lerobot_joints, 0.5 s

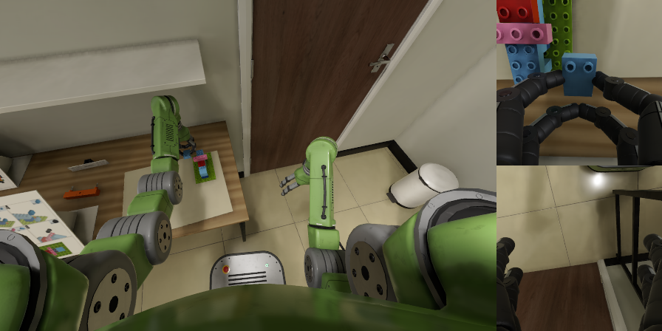R joints 9 -36 65 84 59 -147 -40, 388 -246 102, 0 0 -100, 0 100 0, 126, tips 18 -74 147, 18 74 147, -18 74 147, -18 -74 147. L joints 5 35 12 54 134 127 50, 632 243 89, 0 0 -100, -16 99 0, 24, tips 18 19 146, 18 -21 146, -18 -5 141, -18 5 141. Torso joints 712. Base. Camera 101 -6 784, 52 -5 -86, -9 -100 0
{"right_j1.pos": 9.0, "right_j2.pos": -35.9, "right_j3.pos": 64.6, "right_j4.pos": 83.7, "right_j5.pos": 59.3, "right_j6.pos": -146.9, "right_j7.pos": -39.7, "right_grip.pos": 100, "right_thumb_x.pos": 18.4, "right_thumb_y.pos": -73.8, "right_thumb_z.pos": 146.7, "right_index_x.pos": 18.4, "right_index_y.pos": 73.7, "right_index_z.pos": 146.7, "right_middle_x.pos": -18.4, "right_middle_y.pos": 73.7, "right_middle_z.pos": 146.7, "right_ring_x.pos": -18.4, "right_ring_y.pos": -73.6, "right_ring_z.pos": 146.7, "left_j1.pos": 4.6, "left_j2.pos": 35.3, "left_j3.pos": 12.4, "left_j4.pos": 54.1, "left_j5.pos": 134.5, "left_j6.pos": 127.3, "left_j7.pos": 49.6, "left_grip.pos": 19, "left_thumb_x.pos": 17.9, "left_thumb_y.pos": 19.1, "left_thumb_z.pos": 145.9, "left_index_x.pos": 18.4, "left_index_y.pos": -21.2, "left_index_z.pos": 146.3, "left_middle_x.pos": -18.4, "left_middle_y.pos": -5.1, "left_middle_z.pos": 140.5, "left_ring_x.pos": -18.4, "left_ring_y.pos": 4.5, "left_ring_z.pos": 140.7, "t1.pos": 712.2, "forward.pos": 0.0, "left.pos": 0.0, "turn_left.pos": 0.0}

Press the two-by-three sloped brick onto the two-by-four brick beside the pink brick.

{"right_j1.pos": 9.0, "right_j2.pos": -36.0, "right_j3.pos": 64.6, "right_j4.pos": 83.7, "right_j5.pos": 59.3, "right_j6.pos": -147.0, "right_j7.pos": -39.7, "right_grip.pos": 100, "right_thumb_x.pos": 18.4, "right_thumb_y.pos": -73.8, "right_thumb_z.pos": 146.7, "right_index_x.pos": 18.4, "right_index_y.pos": 73.6, "right_index_z.pos": 146.7, "right_middle_x.pos": -18.4, "right_middle_y.pos": 73.6, "right_middle_z.pos": 146.7, "right_ring_x.pos": -18.4, "right_ring_y.pos": -73.6, "right_ring_z.pos": 146.7, "left_j1.pos": -1.2, "left_j2.pos": 35.5, "left_j3.pos": 13.4, "left_j4.pos": 54.8, "left_j5.pos": 132.5, "left_j6.pos": 130.5, "left_j7.pos": 54.9, "left_grip.pos": 7, "left_thumb_x.pos": 18.0, "left_thumb_y.pos": -14.5, "left_thumb_z.pos": 128.0, "left_index_x.pos": 18.4, "left_index_y.pos": 24.9, "left_index_z.pos": 117.4, "left_middle_x.pos": -18.4, "left_middle_y.pos": 21.7, "left_middle_z.pos": 123.0, "left_ring_x.pos": -18.4, "left_ring_y.pos": -22.3, "left_ring_z.pos": 123.0, "t1.pos": 712.3, "forward.pos": 0.0, "left.pos": 0.0, "turn_left.pos": 0.0}
